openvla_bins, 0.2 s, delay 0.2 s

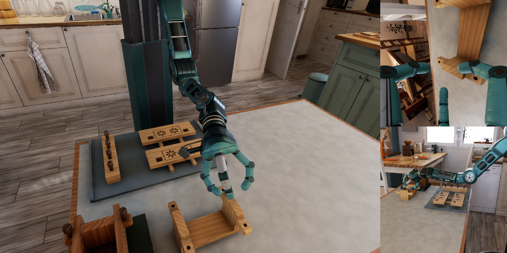R 99 158 515, 25 96 -13, 23 8 97, 58, tips 0 -37 144, 32 19 143, -32 19 143. Base. Camera 534, 2 -82 -57

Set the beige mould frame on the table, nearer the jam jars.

129 143 134 128 128 128 100 128 128 128 128 128 128 128 128 128 128 128 128
